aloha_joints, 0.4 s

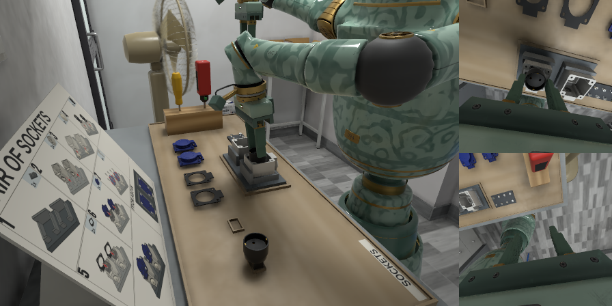R joints 142 71 -109 128 -109 124 -167, 347 -309 1121, 0 0 -100, 0 -100 0, 54. L joints 92 17 -90 92 127 -112 113, 454 43 937, -12 4 -99, 1 -100 -4, 40. Torso joints 309. Base. Camera 699 623 1236, -26 -86 -44, -95 30 -2
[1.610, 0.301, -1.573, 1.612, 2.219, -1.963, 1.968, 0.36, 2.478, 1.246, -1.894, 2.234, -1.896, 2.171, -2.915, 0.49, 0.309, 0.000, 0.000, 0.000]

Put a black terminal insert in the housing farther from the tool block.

[1.599, 0.298, -1.573, 1.601, 2.205, -1.957, 1.959, 0.28, 2.477, 1.246, -1.894, 2.234, -1.896, 2.170, -2.915, 0.49, 0.309, 0.000, 0.000, 0.000]
